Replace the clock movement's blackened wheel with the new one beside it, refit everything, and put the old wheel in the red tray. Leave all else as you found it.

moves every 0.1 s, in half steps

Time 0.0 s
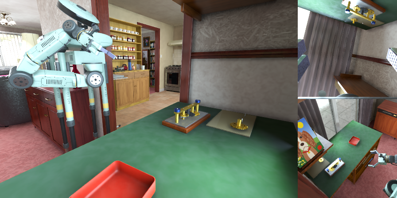C514 R452491429578552466529519594120e336518438

R500500500500500500460
R500500500512508494460
R500500500534522486460
R500500500558538474460
R500500500574550467460
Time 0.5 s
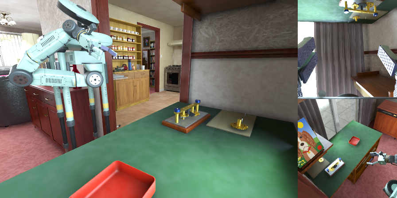C514 R452491429578552466547487588094e334516442

R500500500582556463460
R500500500586558461460e487482530
R500500500589558461460e498500503
R500500500589558461500e501504496
R500500500586558461500e498500503
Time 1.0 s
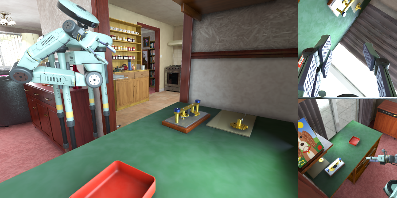C514 R452491429578552466560422519048e331512448

R499500502586558461500e500502500
R500500500578552465500e499500502
R501500498562540473500e498502499
R500500500542528482500
R500500500522514492500
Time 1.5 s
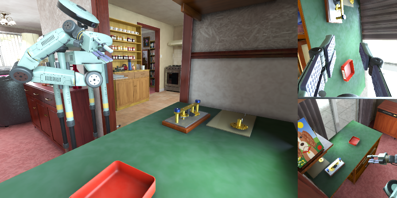C514 R452491429578552465534418454040e330512449

hold
hold
hold
Re506512482
Re513518470
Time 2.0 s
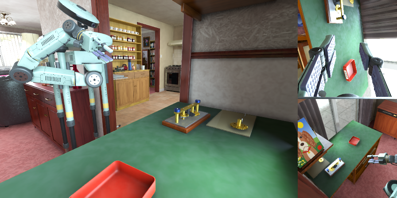C514 R452491430578552466534418453040e331512448

Re512518471
hold
hold
hold
B506501500
B517503500
